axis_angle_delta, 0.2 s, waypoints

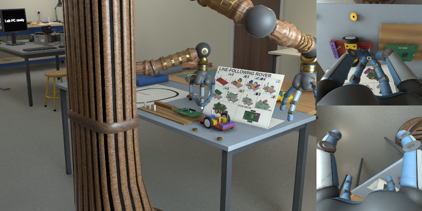R 514 -631 968, 0 0 -100, 0 100 0, 195, tips 0 -110 179, 109 0 179, 0 109 179, -109 0 179. L 475 -54 899, 0 0 -100, -71 70 0, 8, tips 0 14 178, 14 0 178, 0 -14 178, -13 0 178. Base. Camera -1030 -1512 1467, 61 74 -27, 77 -64 -1

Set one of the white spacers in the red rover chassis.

right position: 0.0 0.0 0.0; rotation: -0.76 -0.65 0.00 0.1
left position: 0.0 0.1 -0.6; gripper: 0.0; thumb: 0.0 -1.1 -0.6; index: -1.8 -0.2 -1.1; middle: -0.2 1.6 -1.0; ring: 1.4 0.3 -0.8
base: 0.0 0.0 0.0
